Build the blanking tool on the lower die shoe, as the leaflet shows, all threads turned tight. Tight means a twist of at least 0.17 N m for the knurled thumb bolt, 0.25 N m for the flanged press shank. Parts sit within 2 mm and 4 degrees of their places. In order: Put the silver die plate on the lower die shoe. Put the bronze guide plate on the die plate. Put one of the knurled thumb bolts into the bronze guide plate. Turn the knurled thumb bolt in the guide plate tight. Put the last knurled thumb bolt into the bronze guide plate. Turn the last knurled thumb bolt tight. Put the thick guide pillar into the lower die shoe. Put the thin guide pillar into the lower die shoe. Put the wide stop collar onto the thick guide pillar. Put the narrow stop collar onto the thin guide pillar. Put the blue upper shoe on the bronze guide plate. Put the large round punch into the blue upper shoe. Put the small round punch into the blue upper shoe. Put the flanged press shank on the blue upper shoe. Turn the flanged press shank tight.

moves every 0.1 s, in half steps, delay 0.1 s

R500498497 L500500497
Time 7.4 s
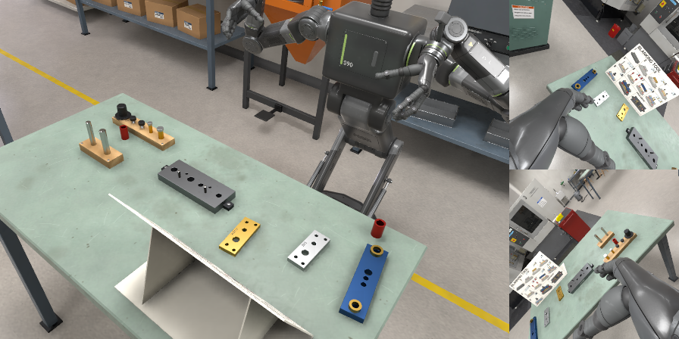C539 R500621585527532409406530482096t515488623i521606624m504606625r487607622l472604602e513667673 L593623478412547496475460588096t515512623i521394624m504394625r487393622l472396602e690633480

R499492499e496498493 L499492499
R500478500e488490481 L500478500e482498495
R500462500e486478475 L500462500e472496493
R500456497e489470475 L499458496e475488496
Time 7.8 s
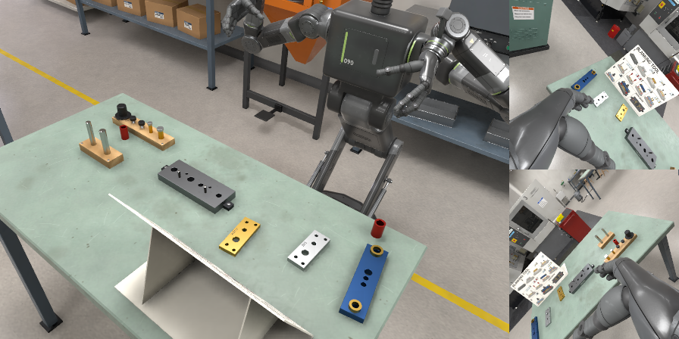C539 R500618586527532409406530482096t515488623i521606624m504606625r487607622l472604602e512666671 L593619479412547496475460589096t515512623i521394624m504394625r487393622l472396602e688633479

R499460496e493470480 L499462496e480484499
R499474496e494482481 L499476496e482494498
Re494498484 Le483506496
hold
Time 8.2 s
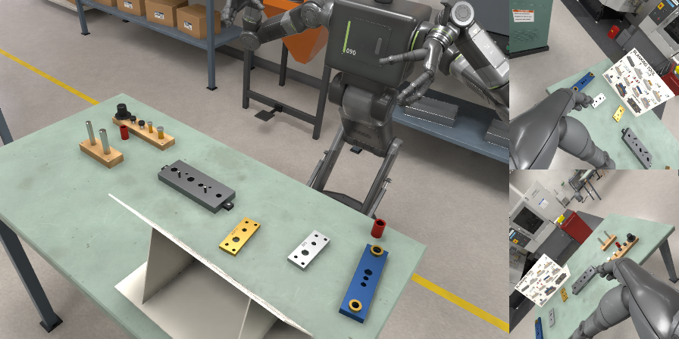C539 R500611585527532409406530482096t515488623i521606624m504606625r487607622l472604602e510660666 L593613478412547496475460588096t515512623i521394624m504394625r487393622l472396602e684630479

hold
hold
hold
E495501
E474503
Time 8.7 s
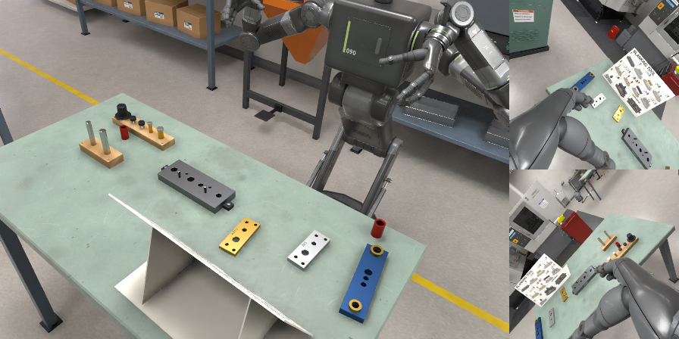C539 R500611585527532409406530482096t515488623i521606624m504606625r487607622l472604602e509661665 L593613478412547496475460588096t515512623i521394624m504394625r487393622l472396602e683631478

E442507
E411511
E393514
E395514
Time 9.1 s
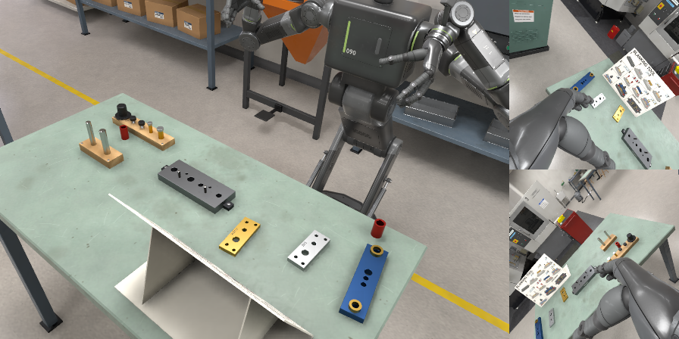C539 R500611585527532409406530482096t515488623i521606624m504606625r487607622l472604602e509661665 L593613478412547496475460588096t515512623i521394624m504394625r487393622l472396602e683631478

R499500497 E416511
hold
hold
hold
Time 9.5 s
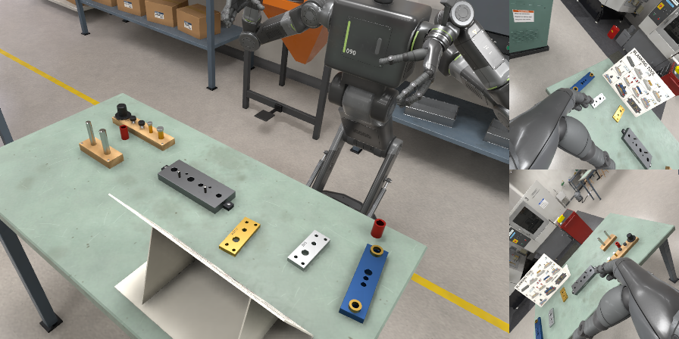C539 R500612585527532409406530482096t515488623i521606624m504606625r487607622l472604602e509661665 L593613478412547496475460588096t515512623i521394624m504394625r487393622l472396602e683631478

hold
hold
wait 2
B501501500
B507503500
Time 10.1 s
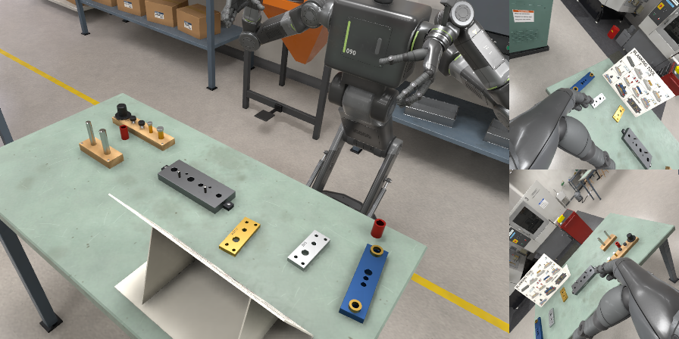C539 R500612585527532409406530482096t515488623i521606624m504606625r487607622l472604602e509661665 L593613478412547496475460588096t515512623i521394624m504394625r487393622l472396602e683631478

B518508500
B529513500
B539517499
B547520499
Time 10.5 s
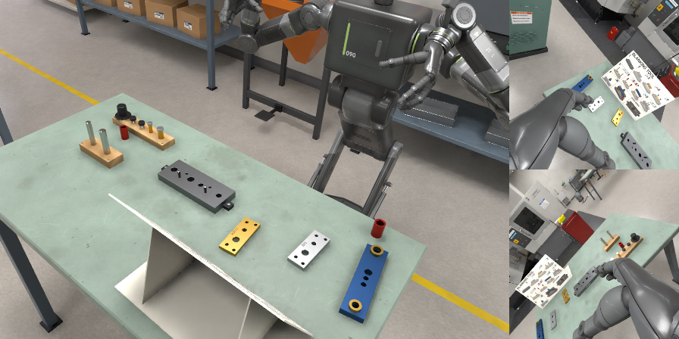C539 R497612577527532409406530482096t515488623i521606624m504606625r487607622l472604602e507661658 L591612469412547496475461589096t515512623i521394624m504394625r487393622l472396602e681632471

B554524499
B557526499
B558526499
B558525499
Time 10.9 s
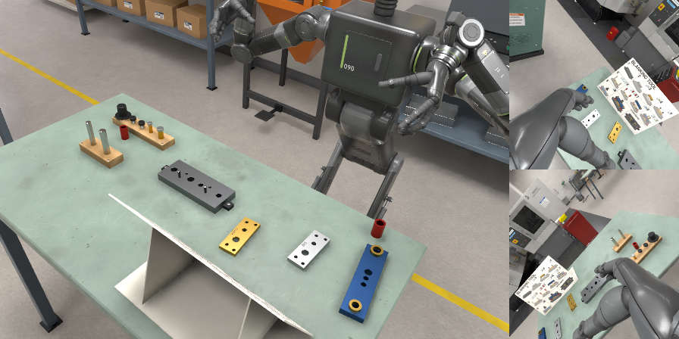C539 R491612550527532409406530483096t515488623i521606624m504606625r487607622l472604602e502661634 L584613443412547497475460588096t515512623i521394624m504394625r487393622l472396602e675631447

B555524500
B552523500
B544520499
B536516499
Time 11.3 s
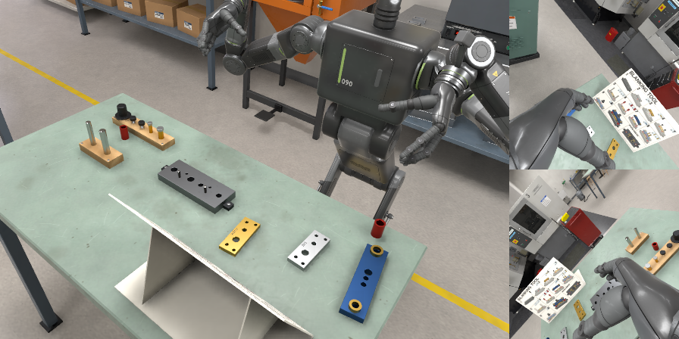C539 R485612525527532409406530483096t515488623i521606624m504606625r487607622l472604602e496661609 L578613418412547497476460588096t515512623i521394624m504394625r487393622l472396602e668631421

B526511500
B515506500
hold
hold
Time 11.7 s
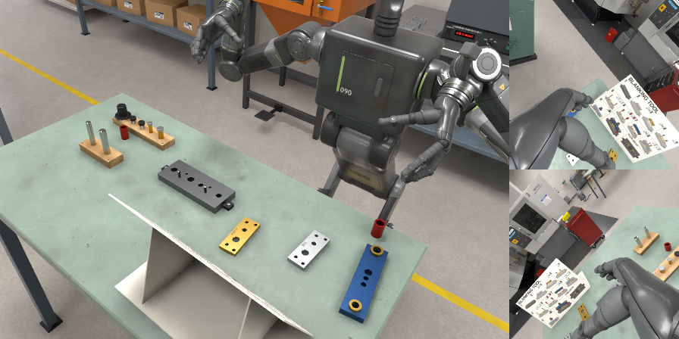C539 R482612514527532409406530483096t515488623i521606624m504606625r487607622l472604602e493661596 L575613407412547497476460588096t515512623i521394624m504394625r487393622l472396602e665631408

hold
hold
hold
hold
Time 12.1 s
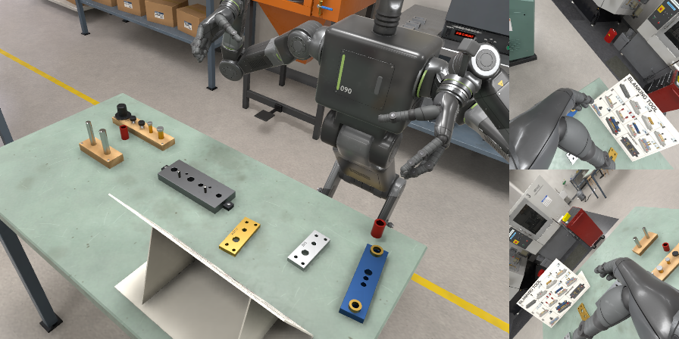C539 R483611517527532409406530483096t515488623i521606624m504606625r487607622l472604602e493661596 L575613409412547497476461589096t515512623i521394624m504394625r487393622l472396602e665631408

hold
hold
hold
hold
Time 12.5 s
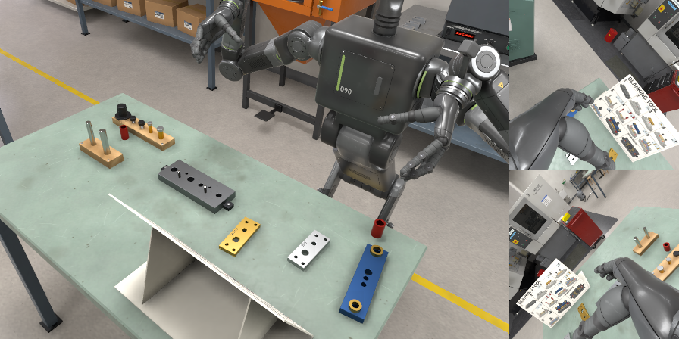C539 R482612516527532409406530483096t515488623i521606624m504606625r487607622l472604602e493661596 L575613408412547497476460589096t515512623i521394624m504394625r487393622l472396602e665631408

R499500496
R497502493500496500500
R496504489500494500500e498508491
R495508485500490502500e497510485
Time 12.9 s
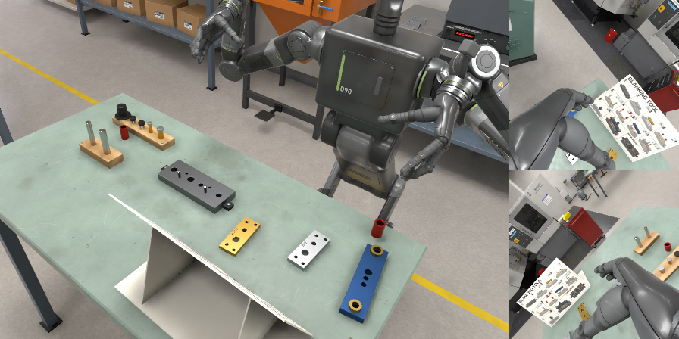C539 R482612515528532410406530481096t515488623i521606624m504606625r487607622l472604602e493661596 L575613408412547497476460589096t515512623i521394624m504394625r487393622l472396602e665631408

R492510480502488502500e496512483
R491512475502486502500e497514479
R492516472500482502500e497518475
R493520466499478504500e496522470
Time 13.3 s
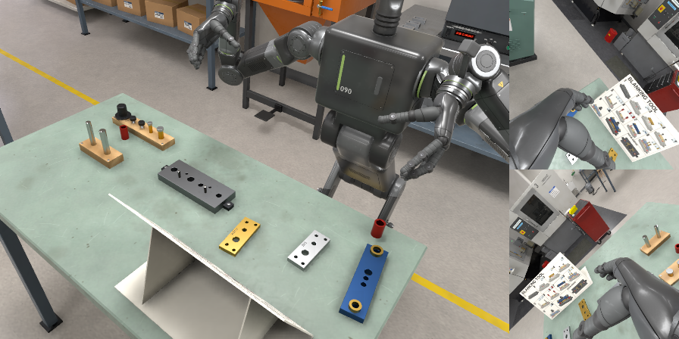C539 R481615511536533413408528472096t515488623i521606624m504606625r487607622l472604602e492663592 L575613408412547497476460589096t515512623i521394624m504394625r487393622l472396602e665631408

R493522457499476506500e495520466
R495524452498474508500e495520460
R498528444498472508500e494522456
R502528437498470510500e493520451
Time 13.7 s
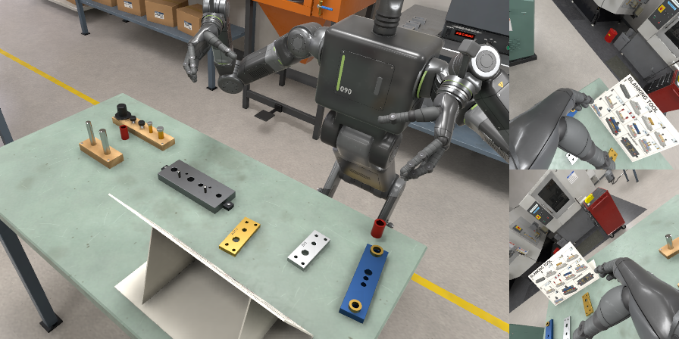C539 R480620502551534421414524455096t515488623i521606624m504606625r487607622l472604602e491668585 L575613408412547497476460589096t515512623i521394624m504394625r487393622l472396602e665631408

R508530430497468512500e492518445
R513534423497466514500e493518441
R521536415496464518500e492516437
R530536411494460519500e493512433
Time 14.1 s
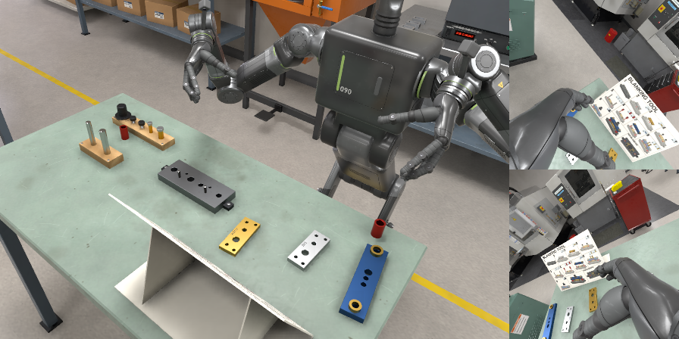C539 R483627488566538435426516435096t515488623i521606624m504606625r487607622l472604602e489672574 L575613408412547497476460589096t515512623i521394624m504394625r487393622l472396602e665631408

R540536406493460521500e494510429
R549536402493460523500e494504427
R557538400492458527500e494500425
R567538402491456529500e495496423
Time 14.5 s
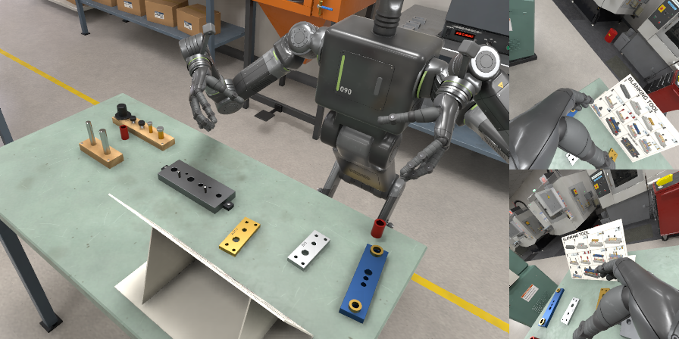C539 R492635468576547455448502414096t515488623i521606624m504606625r487607622l472604602e487674559 L575613408412547497476460589096t515512623i521394624m504394625r487393622l472396602e665631408

R575540404491456531500e495492423
R582540408490456535500e497486423
R587542415490456537500e498482426
R589544424490456537500e500478428
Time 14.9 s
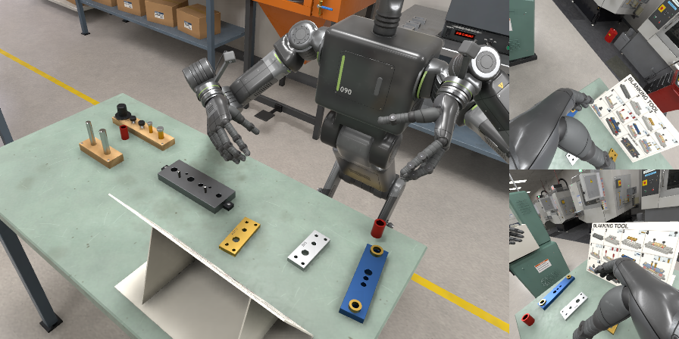C539 R508645449574563477481488403096t515488623i521606624m504606625r487607622l472604602e486672542 L575613408412547497476460588096t515512623i521394624m504394625r487393622l472396602e665631408

R587548432490458537500e501476431
R586548437489458539500e503472433
R582550447489460539500e504470437
R574550455489460539500e505468442
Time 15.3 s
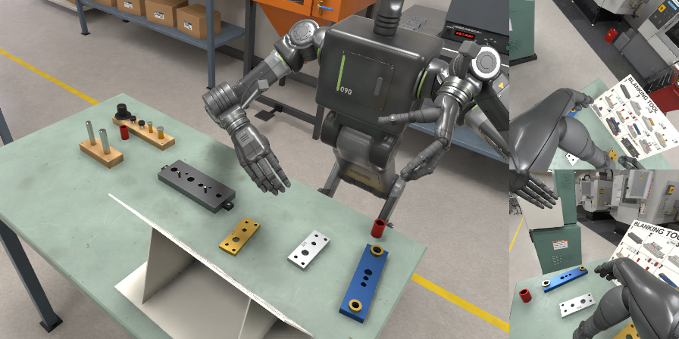C539 R524655436562578493513481403096t515488623i521606624m504606625r487607622l472604602e486667527 L575613408412547497476460588096t515512623i521394624m504394625r487393622l472396602e665631408

R566552464489462539500e506468446
R556550470490464537500e507468452
R547548476490466535500e506470456
R537546482491470533500e506472462
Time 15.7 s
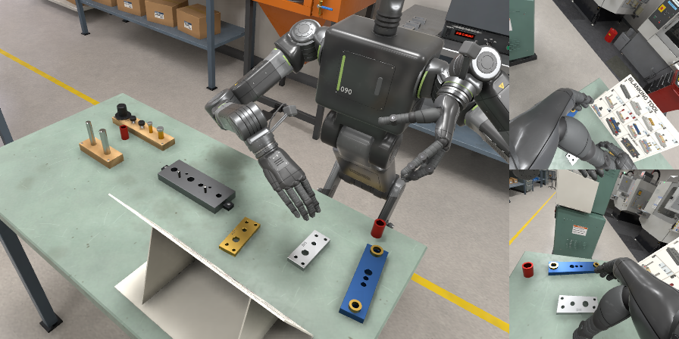C539 R537667427538592501545483412096t515488623i521606624m504606625r487607622l472604602e488660515 L575613408412547497476460588096t515512623i521394624m504394625r487393622l472396602e665631408

R530544484491472531500e506472466
R521538488493474529500e507472471
R516532491494478525500e506476473
R512526492495482521500e505478479
